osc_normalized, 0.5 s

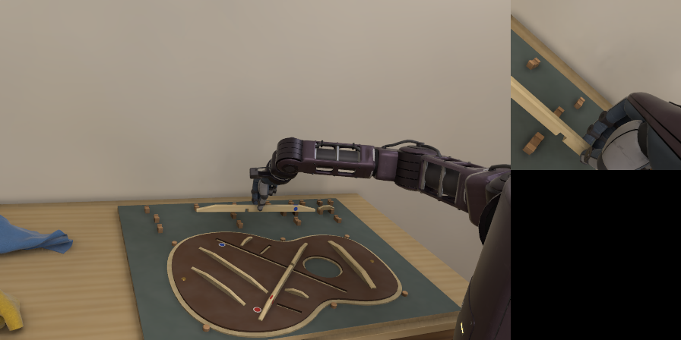R 572 -432 66, 4 -4 -100, 68 -73 5, 1, tips 13 31 104, 20 45 105, 5 45 105, -8 34 51, -17 33 46. Base. Camera 206 566 558, 34 -87 -35, -91 -40 13

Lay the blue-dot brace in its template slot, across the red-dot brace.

[-0.111, 0.142, 0.051, -0.004, -0.001, 0.562, 1.00, 0.000, 0.000, 0.000, 0.000, 0.000, 0.000, 0.000, 0.000, 0.000, -0.002, 0.002, -0.015, -0.002, 0.001, -0.014, 0.000, 0.000, 0.000]
